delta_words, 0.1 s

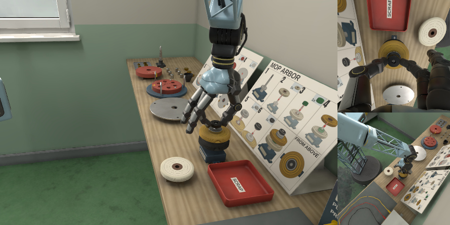R 158 384 706, 0 100 -1, -98 0 -21, 29, tips 0 -27 176, 30 95 177, 0 25 178, -30 96 176. Base. Camera 1372, 1 45 89, 100 -2 0

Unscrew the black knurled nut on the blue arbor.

R up 1 ccw 21 close 15t500510497i500500499m500486495r500500500 B500500500
